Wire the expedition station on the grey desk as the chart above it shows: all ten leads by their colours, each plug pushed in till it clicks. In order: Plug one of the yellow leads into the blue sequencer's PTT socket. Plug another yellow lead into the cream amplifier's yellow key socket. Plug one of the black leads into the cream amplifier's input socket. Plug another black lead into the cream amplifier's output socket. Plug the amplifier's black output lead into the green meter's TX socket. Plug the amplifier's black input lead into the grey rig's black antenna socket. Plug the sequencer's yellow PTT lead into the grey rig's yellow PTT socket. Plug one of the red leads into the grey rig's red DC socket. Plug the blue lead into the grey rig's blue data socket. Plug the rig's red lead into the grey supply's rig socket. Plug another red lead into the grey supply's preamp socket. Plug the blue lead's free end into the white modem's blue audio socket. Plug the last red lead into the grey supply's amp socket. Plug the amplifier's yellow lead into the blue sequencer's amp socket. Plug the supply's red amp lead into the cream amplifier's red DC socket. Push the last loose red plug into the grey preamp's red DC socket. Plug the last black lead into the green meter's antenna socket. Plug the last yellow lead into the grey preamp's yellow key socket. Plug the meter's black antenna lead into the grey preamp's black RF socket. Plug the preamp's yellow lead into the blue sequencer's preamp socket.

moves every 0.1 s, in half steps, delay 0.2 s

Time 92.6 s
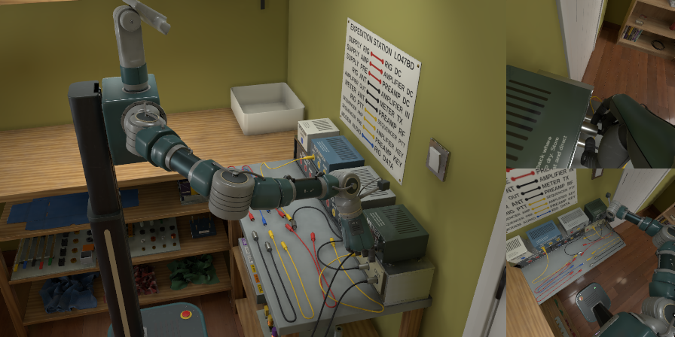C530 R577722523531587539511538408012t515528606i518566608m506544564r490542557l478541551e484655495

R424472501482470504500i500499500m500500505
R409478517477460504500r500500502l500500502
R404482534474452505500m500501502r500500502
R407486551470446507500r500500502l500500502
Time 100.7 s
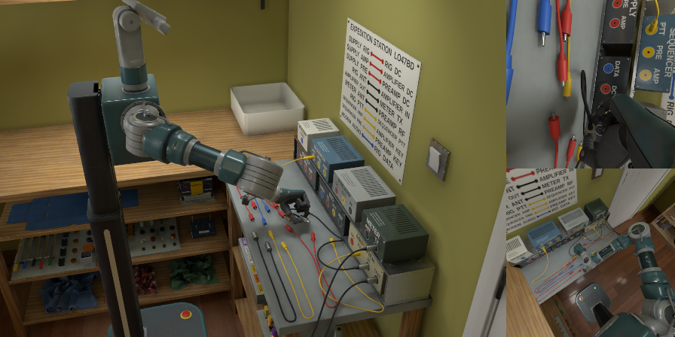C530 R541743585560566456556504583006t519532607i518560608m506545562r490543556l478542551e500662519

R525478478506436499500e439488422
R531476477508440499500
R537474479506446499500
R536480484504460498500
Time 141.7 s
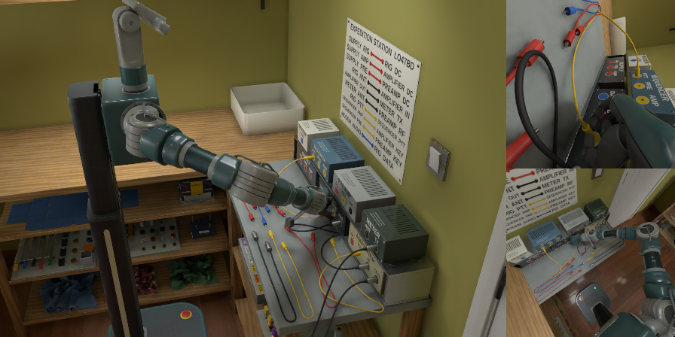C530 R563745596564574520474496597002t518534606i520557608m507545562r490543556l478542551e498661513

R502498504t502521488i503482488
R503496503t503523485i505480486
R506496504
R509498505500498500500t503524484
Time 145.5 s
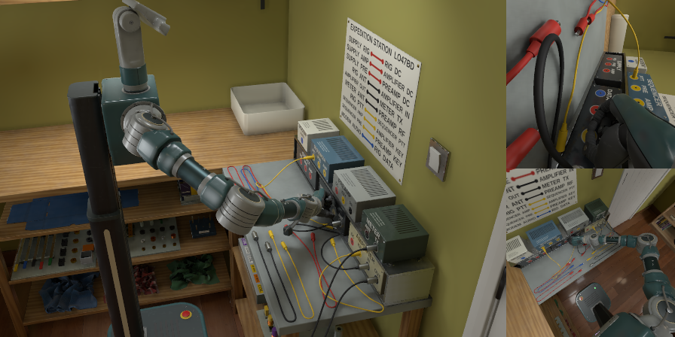C530 R565744597578559523475496597000t518540606i520551608m507543573r490540565l479539558e490676508

R517496503r500501498
hold
Rl499500500
hold
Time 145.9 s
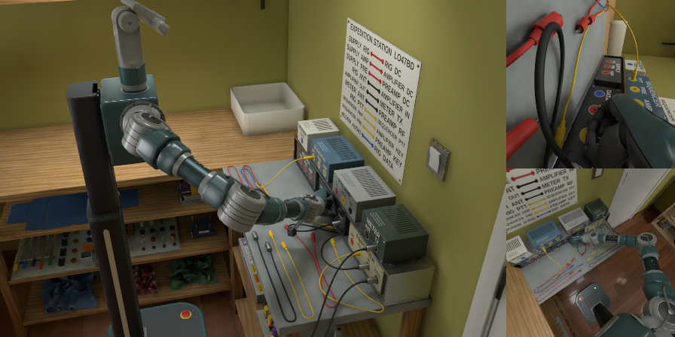C530 R566744597577558527470496595000t517540606i520551607m507543569r490541562l480540555e491675509

hold
R504498498t500501499i500499499
R494498496t500496500i499505500m500500502r500500502l499500502
R482498495t500492501i498511501m500500505r500499503l499500503
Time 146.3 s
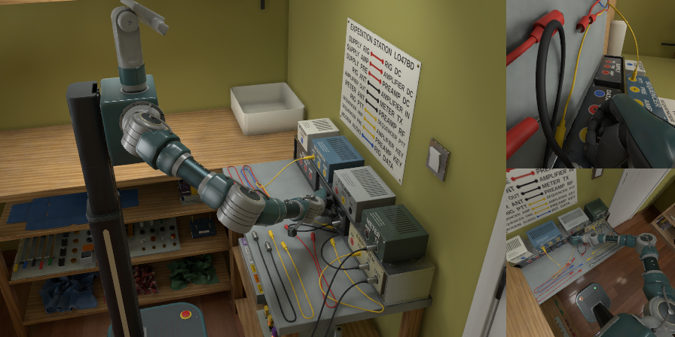C530 R566744597578557527470496595000t518540606i520551607m507543569r490541561l479540555e490676509

R473496493498506505500t500490502i498513501
R468498492497522508500i499509500r500500502l500500502
R472502495497538512500t500496500r500500502
R475504494496546515500t500499499
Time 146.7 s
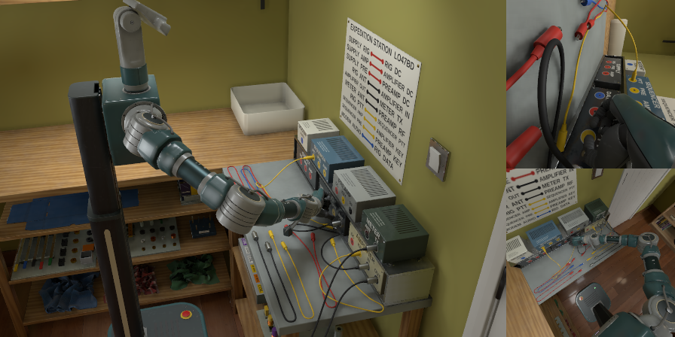C530 R563744596577559523475496597007t517531607i518563608m507543573r491540564l478540557e489675506

R480504494494548516500l500499501
R482504495495544513500
R484502494496536511500
R488502497496520506500
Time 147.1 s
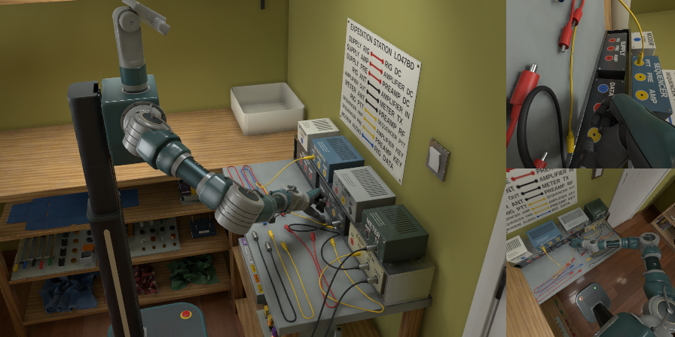C530 R558745593573568495509498600010t517529607i518565608m507543574r491540566l479540559e489674506

hold
R498498501500500500500
hold
hold
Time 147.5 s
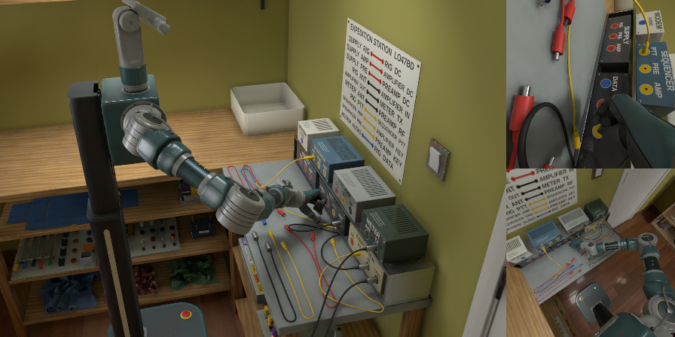C530 R556746592569571485521500598010t517529607i518565608m507543574r491540566l478539559e489676507

hold
R504502498500508500500
R510504493499516498500
R517508488499524498500
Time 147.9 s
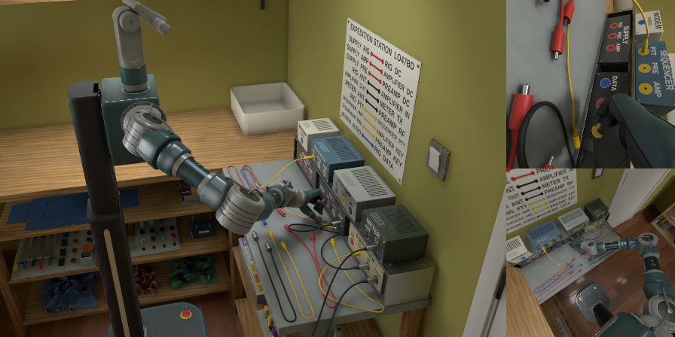C530 R556746592569571484522500598010t517529607i518565608m507543574r491540566l478539559e489675507

R521510484499530498500
R518508487499526498500
R511506491499520498500
R505502496
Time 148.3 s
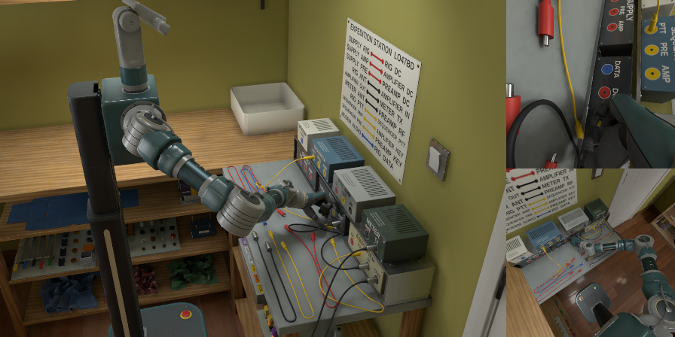C530 R560748588565570472540500592010t517529607i518565608m507543574r491540566l478539559e490679510

R502500499
hold
hold
R498500501499500498500
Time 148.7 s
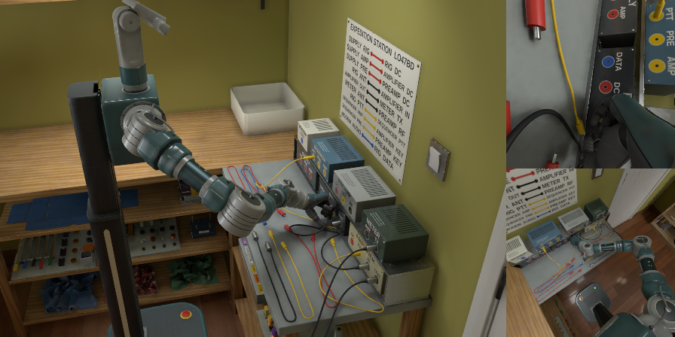C530 R562748587564570467546500589010t518529607i518565608m507543574r491540566l478539559e490681512

R501502502498500496500
R501506502497496493500
R503510503496494491500
R503510503495496489500e501506506
R503510503496496491500t500500499
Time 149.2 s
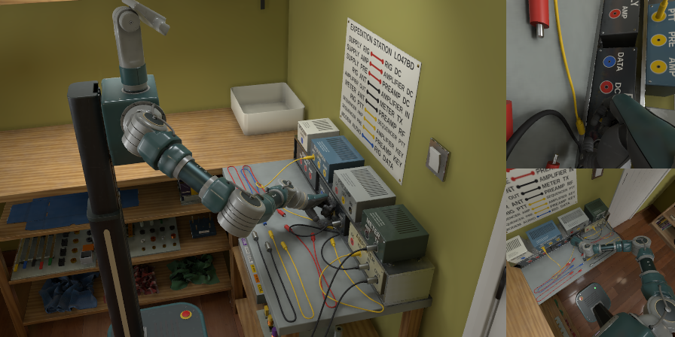C530 R562749587566567467545500589010t518529607i518565608m507543574r491540566l478539559e490682512

R501510502498496495500
R498510501498498496500
R498510501
R498510501t500500501
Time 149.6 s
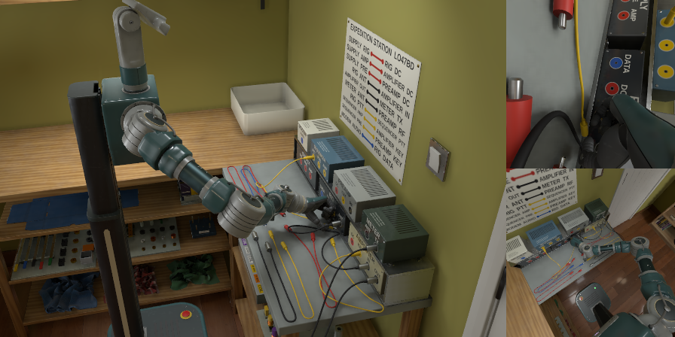C530 R563751587571562467542500591010t518529606i518565607m507543574r491540566l478539559e490684513

R499508503
R496510502
R498498501
hold
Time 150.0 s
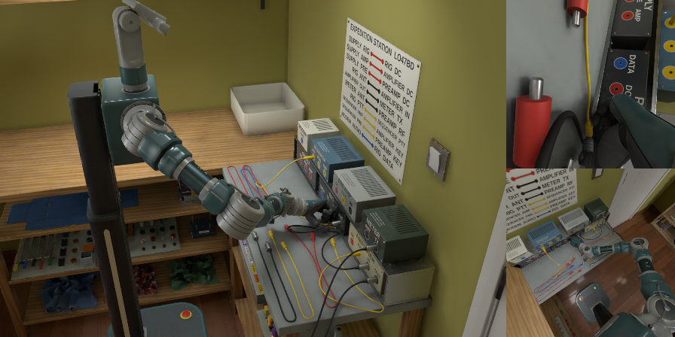C530 R563753587572561467542500591010t518529606i518564607m507543574r491540566l478539559e489685514

hold
Ri499501501
hold
hold
R498498501502500504500t500501499i500499500
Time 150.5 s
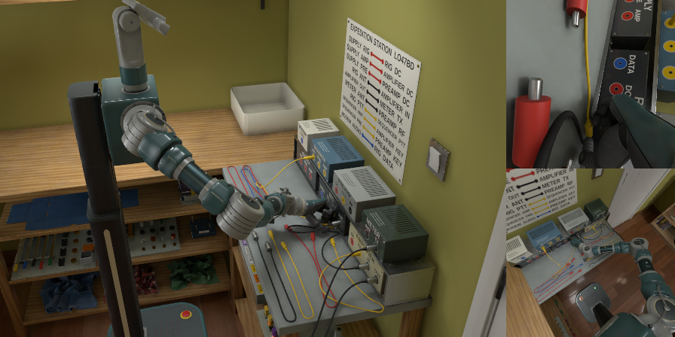C530 R563753587572562467542500591010t517529607i518564608m507543574r491540566l478539559e489685514

R498498501506500513500t500505498i500496498m500500499r499501499
R498498501508500518500t501508497i502492497m500500497r500500497l501500497
R501500502t501510496i502491496r500500497
R498500501497500493500m500500497r500500497
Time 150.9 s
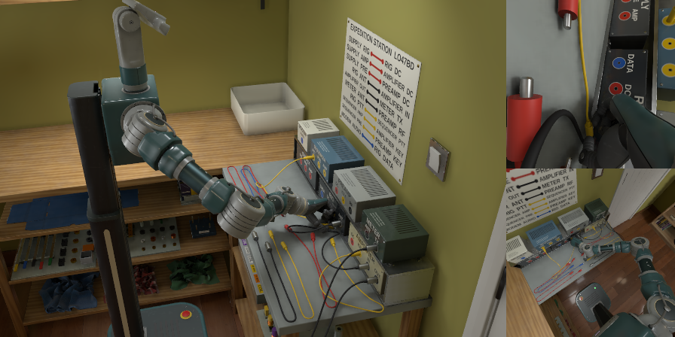C530 R563753588568567469542500591006t518532605i518562607m507543573r490540565l478539559e489684513

Rt501506498m500500497r500500497l501501498
Ri501494498m500500497l501501498
Rt501506498i501493498m500500497r500500497l500500498
Rt501507498i501492497m500500497r500501497l500500498
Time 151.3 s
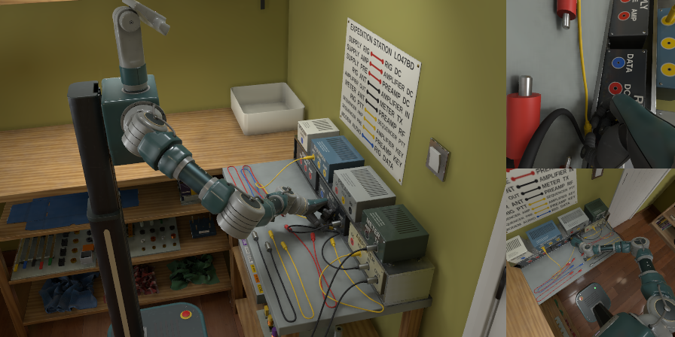C530 R563753587569566469542500591000t518536604i519559606m507543569r490540561l479540555e489684513

Rt501507497m500500497l500500498
Rt501506497i501494497m500500506r500501506l500499505
Rt502514492i503487492m500500505r499500504l500500503
Rt503521487i504481487m500501501r499501501l500501500
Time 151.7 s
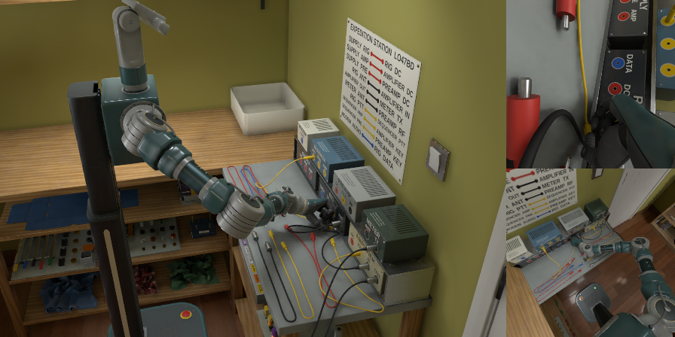C530 R563752587569566469542500591000t518536605i519558607m507543566r491540558l479540553e489684513

Rm500500497r500500497l501501498
R495500502r500500497l501501498
R490498507i504480487m500500497r500501497l500501498
R483498512m500500497r500501497
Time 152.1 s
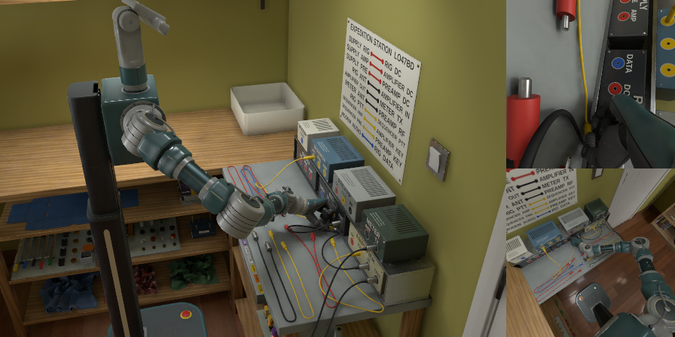C530 R563752587569566469542500591000t518537605i518559607m507544568r490541560l479540555e489684513

R478498514499500498500
R479500516498502495500t503521485i504480485m500501498r500501498l500501498
R478500519498502495500
R480500518496500495500
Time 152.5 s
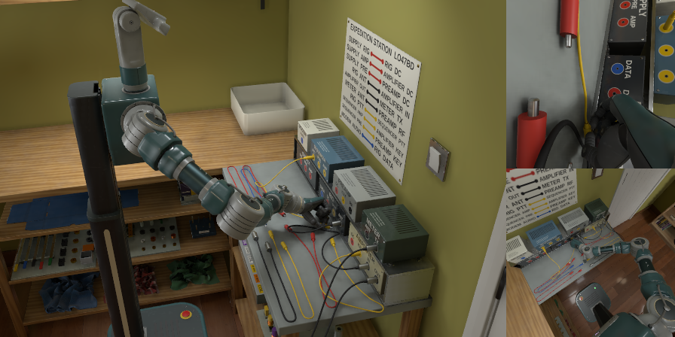C530 R559752590569565468542500591000t518537606i519559608m507543565r490541557l478541553e489685513

R481500517496500495500
R484502514t502511494i502489494
Rt501500500i500499500
Rt500499500i500501500
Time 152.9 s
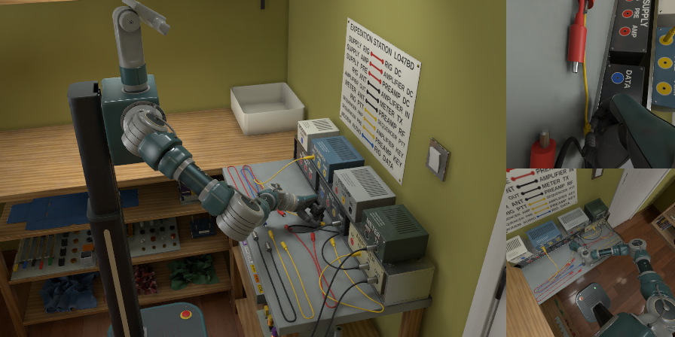C530 R556752593571562466542500591000t517537606i519559608m507545564r490542556l478542551e489687515

Rt501498500i500502500
Rt500497500i500503500
Rt500496500i500503500
Rt500495501i499504500m500499504r500500503l500499501
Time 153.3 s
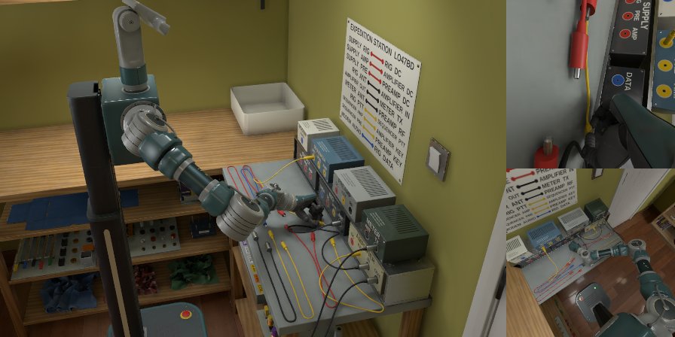C530 R555753594571562466542501591002t518536606i519560608m507545564r490542556l478542551e489688516

Rt500496500m500500506r500499504l501497503
Rm500500506r500497505l501497505
Rt500499500m499500506r500499505l501499505
Rr500499504l500500504
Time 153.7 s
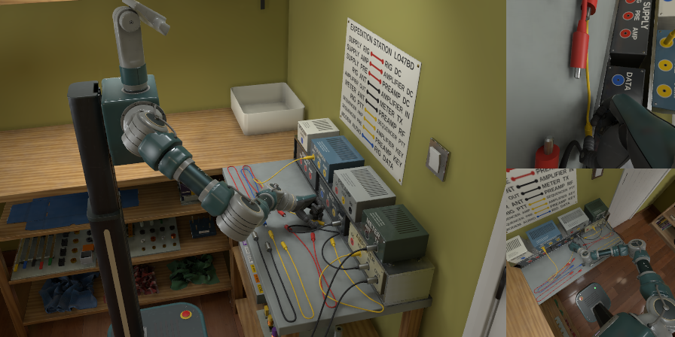C530 R555753593571562466543501591009t517531606i518564608m507544568r490541559l478540553e489688516

Rm500499503r500501503l500500503
Rm500500502r500500502
Rr500500502
Rl500500501
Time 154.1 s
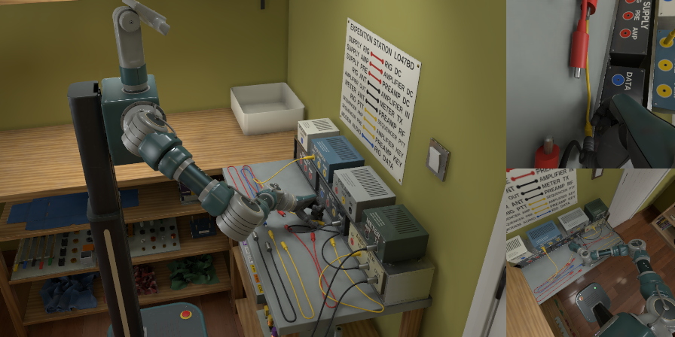C530 R555753593571562466543501590009t517530606i518565608m506543573r490540564l479539558e489688516

hold
hold
R498500501500492500500
R496504502500486500500
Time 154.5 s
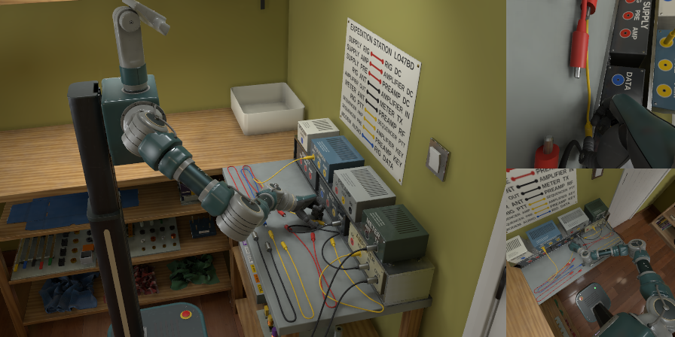C530 R555753593571562466543501590009t517530606i518565608m506544574r490540566l478539559e489688516

Ri500499499
R496500502500496500500
R499498503
Rt500505500i501495500
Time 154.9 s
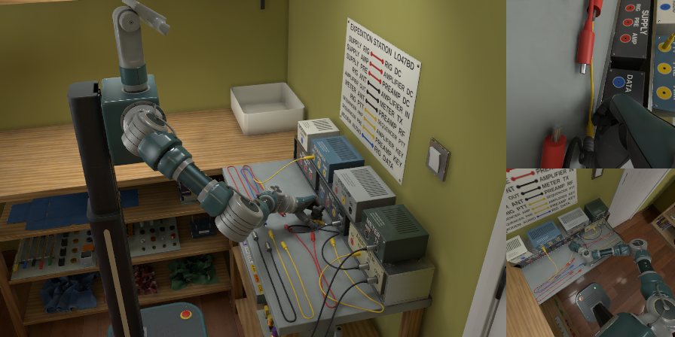C530 R555753593573562471537500593009t517530606i518564608m506544574r490540566l478539559e488687514

hold
Ri500495500
Ri500495500
Rt500497500i500499500
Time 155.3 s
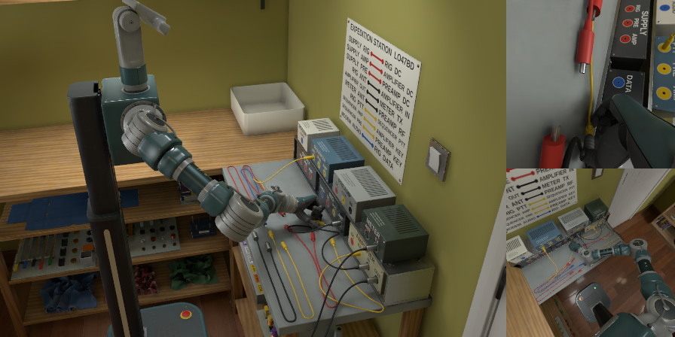C530 R555753594573562471536501593003t517534606i518560608m506544574r490540566l478539559e488687514

Rt501504497i501494497m500500498r500500499l501500499
Rt501511493i502489493m500500497r500500497l501500497
Rt502515492i503486491m500500497
R496492502t502514492m500500497r500500497l501500497
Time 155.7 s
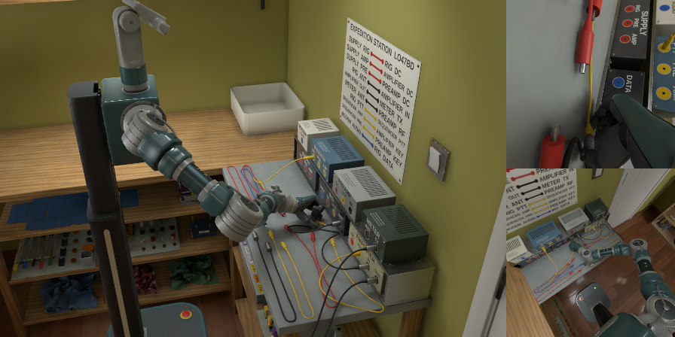C530 R555753594573562471536500593002t518534606i518557607m506544573r490540565l479539559e488687514

R494480501t502516491i503484491m500500497r500500497l501500498
R494472501t502517491m500500497l500500498e505482491
R493470499t501515491i503486492m500500497r500500497l500500498e505480491
R496476500t501514492i502487492m500500497l500500498e503486492
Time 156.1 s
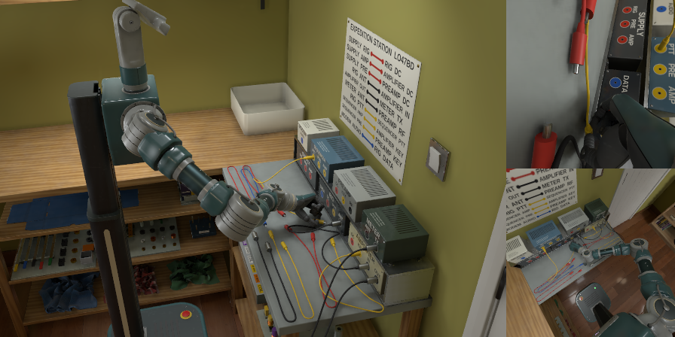C530 R555751594573562471536500593001t518534606i519557608m506544569r491540561l480539555e488686514

Rm500500497r500501497l500501498
R498496501m500500497l500501498
hold
Rm500501498r499501498l500501499
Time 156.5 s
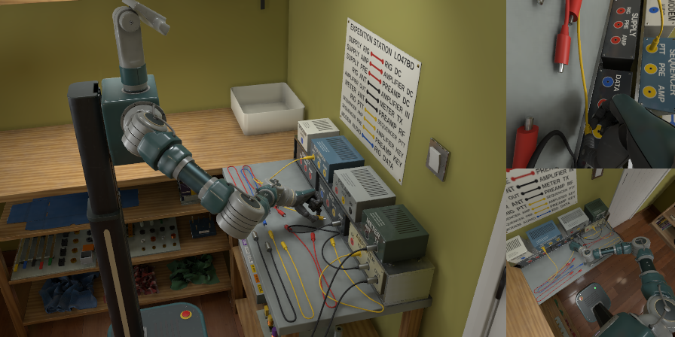C530 R554747593573562471536500593001t518534607i519557608m506544565r491540558l479540553e489683512

R494498501499496498500
R488496499498492501500
R480492496496482502500r500502499l500501499
R471488493496470502500
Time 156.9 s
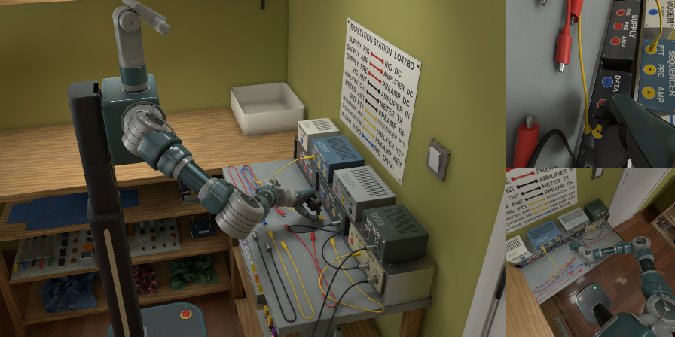C530 R554747593574561472534501594002t518534607i519557608m506545563r490541556l478541552e489683512

R465482491495460504500
R468474492494452505500t501515490i503486491
R483470497494452505500t501517489i503484490
R503468501494456505500t502519487i504483488
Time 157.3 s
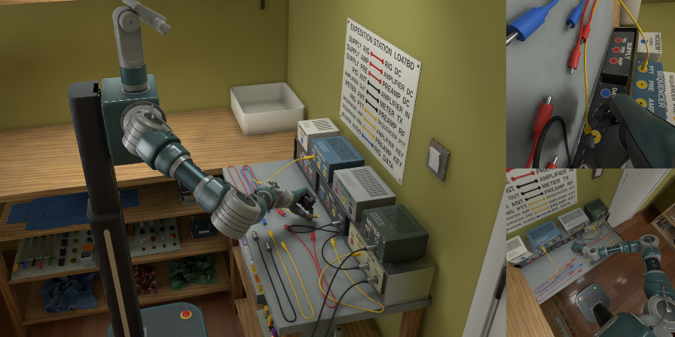C530 R548743592577563489510505599002t518534607i519557608m506545563r490543556l478542551e487677505

R520470506495466504500t503521486i505481486
R532474508497478503500t503522485i505480485
R530484508t503520487i505481486
R520492506498496501500t502516490i503485490m500501499r500501499
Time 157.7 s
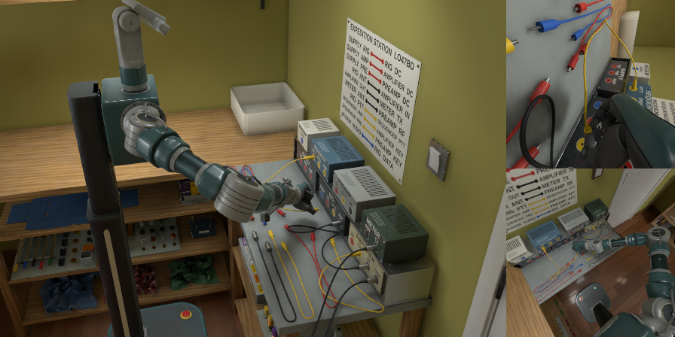C530 R550737593576565509481508598001t517535606i518557608m506545563r490543556l478542551e489663501

R508498503t501511493i502489493m500501498l500501499
Rt501510494i502490494l500500499
Rm500499500
Rr499499500l500499501
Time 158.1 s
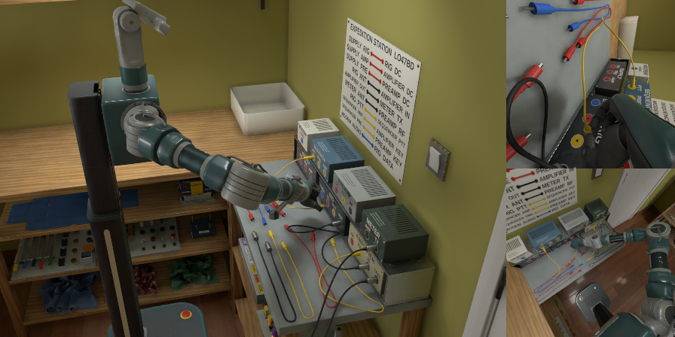C530 R554736594575565511478509597001t518535606i518557608m506546562r490544555l478543550e493657505

hold
R501502502
R505510502499500503500
R511518504499500507500
R519528507500498509500
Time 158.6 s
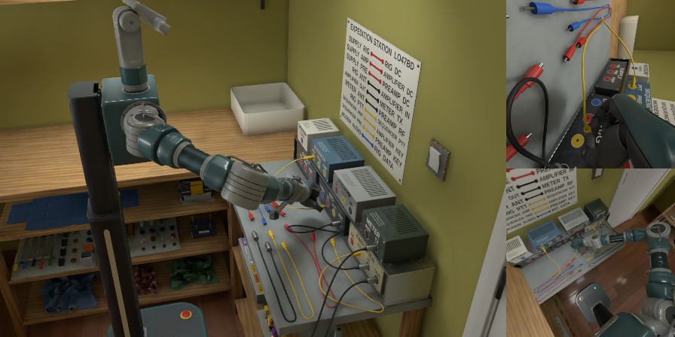C530 R554736594575565511478509597001t518535606i518557608m506545562r489543555l477542551e493657505

R519528507499498507500
R513520505498498505500
R508510503497500503500
hold
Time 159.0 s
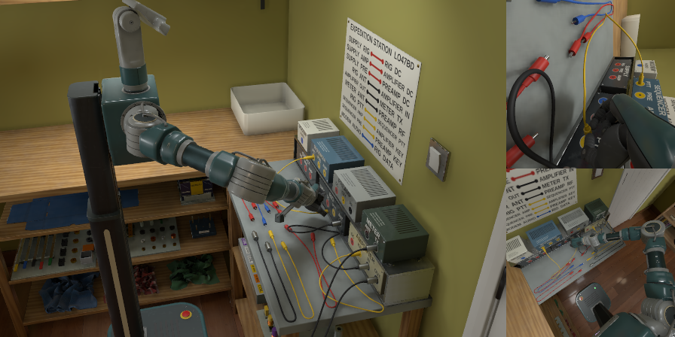C530 R558742595571570511477508597001t518535606i518557608m506545562r489543555l477542551e497656511

R498500501
hold
hold
R502498504500498500500
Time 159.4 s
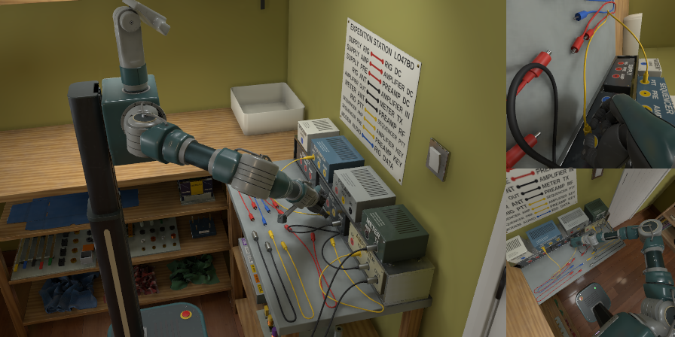C530 R559744595570571510476509597001t518535606i518557608m506545562r489543555l477542551e498655513

R506498504
R508498503500498500500
R508500503
R506498504
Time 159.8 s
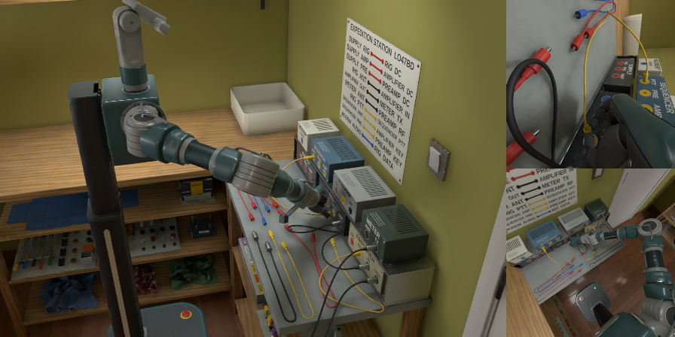C530 R560744595570571511475509597001t518535606i518557608m506545562r489543555l477542551e499655514

R503498503t501508497i501493497r500500501l501500500
R501500502t501510495i501491496m500500501
Rt500500503i499500503m500499512r501497511l501497509
Rt500502502m500499512
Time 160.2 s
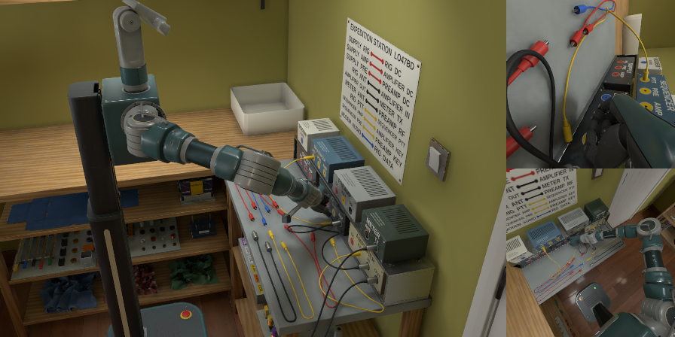C530 R562744596569571511475509596000t518540604i521551605m506545562r489543556l478542551e500654516

Rt500503502
R496498500t500500499i500499499r500500502
R488498499t500496499i499503499
R481500497502506499500t500491499i499509499
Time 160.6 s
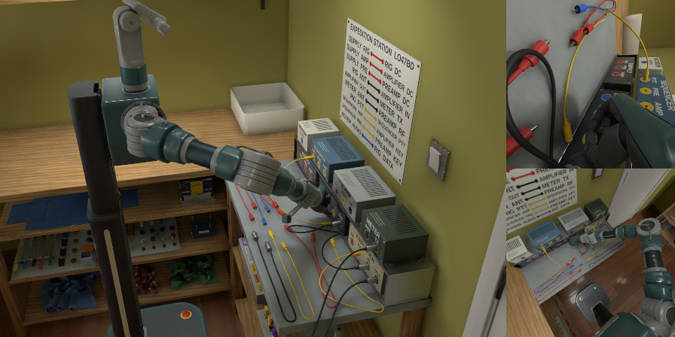C530 R562744596569571511475509596000t517541607i519552609m506543574r490540566l478539559e500654516

R479504496504524500500t500490501i498512500
R482506495506540499500t500492502
R487508495508548499500t500496500
R490508493508550499500
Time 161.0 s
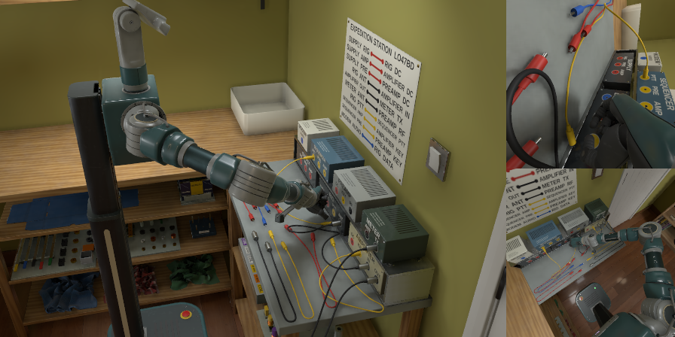C530 R558745595570571505487507599006t517531607i518562608m506544574r490540566l478539560e497659511

R493506494507546497500
R494502496505536498500
R496500500504518498500
R496500502
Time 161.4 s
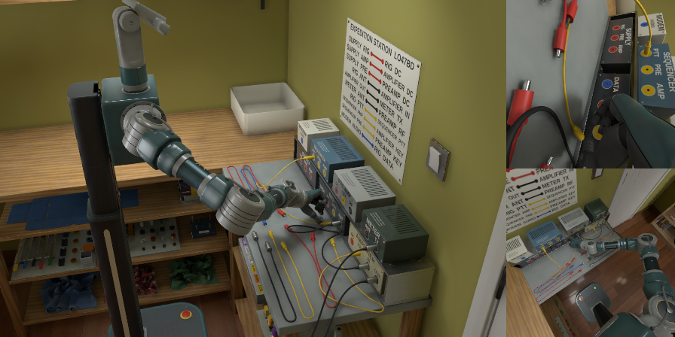C530 R557746592569571484522501598010t517529606i518564608m506544574r490540566l478539560e489676508

hold
hold
R505506502498492490500
R510514502496484482500e493512499
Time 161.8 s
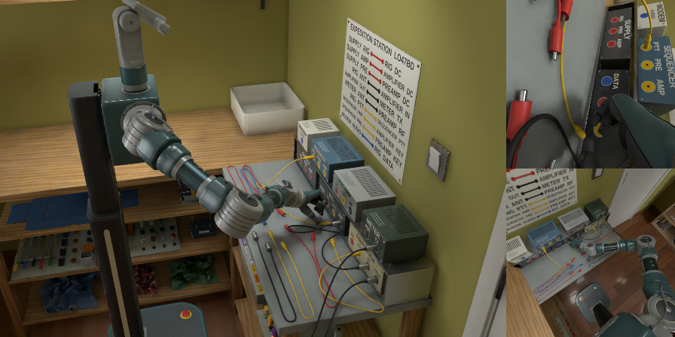C530 R556747592568571482526500596010t517529606i518564608m506544574r490540566l478539560e488679508

R512518501497482484500
R512516501497486488500
R509514500
R508508499
